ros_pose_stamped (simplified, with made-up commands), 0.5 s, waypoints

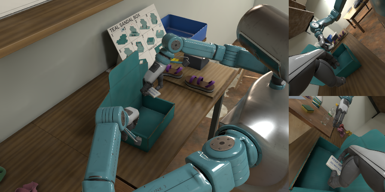R 506 -23 148, 4 0 -100, 17 99 1, 21, tips 17 22 106, 17 71 107, 6 45 64. L 408 212 172, 20 -8 -98, -32 93 -14, 40, tips 15 -19 125, 21 -74 126, 4 -74 125. Base. Camera -76 663 853, 53 -58 -62, -74 -67 -1
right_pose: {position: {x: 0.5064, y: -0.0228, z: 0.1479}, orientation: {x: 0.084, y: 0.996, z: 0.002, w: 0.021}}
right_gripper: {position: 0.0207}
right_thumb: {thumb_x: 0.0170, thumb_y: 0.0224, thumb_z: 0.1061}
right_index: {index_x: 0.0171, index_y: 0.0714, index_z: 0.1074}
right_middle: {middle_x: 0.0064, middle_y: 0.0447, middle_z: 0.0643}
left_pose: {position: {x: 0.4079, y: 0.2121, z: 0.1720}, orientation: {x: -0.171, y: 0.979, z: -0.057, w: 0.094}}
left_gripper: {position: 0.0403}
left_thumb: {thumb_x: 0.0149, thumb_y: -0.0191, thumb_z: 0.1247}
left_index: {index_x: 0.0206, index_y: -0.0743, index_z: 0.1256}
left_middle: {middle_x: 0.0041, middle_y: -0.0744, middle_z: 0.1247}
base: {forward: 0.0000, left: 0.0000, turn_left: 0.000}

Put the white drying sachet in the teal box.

right_pose: {position: {x: 0.5197, y: 0.0776, z: 0.1129}, orientation: {x: -0.030, y: 0.999, z: 0.005, w: 0.026}}
right_gripper: {position: 0.0055}
right_thumb: {thumb_x: 0.0173, thumb_y: 0.0256, thumb_z: 0.1053}
right_index: {index_x: 0.0176, index_y: 0.0680, index_z: 0.1064}
right_middle: {middle_x: 0.0064, middle_y: 0.0447, middle_z: 0.0642}
left_pose: {position: {x: 0.4081, y: 0.2122, z: 0.1719}, orientation: {x: -0.171, y: 0.979, z: -0.058, w: 0.094}}
left_gripper: {position: 0.0399}
left_index: {index_x: 0.0205, index_y: -0.0747, index_z: 0.1247}
left_middle: {middle_x: 0.0041, middle_y: -0.0743, middle_z: 0.1246}
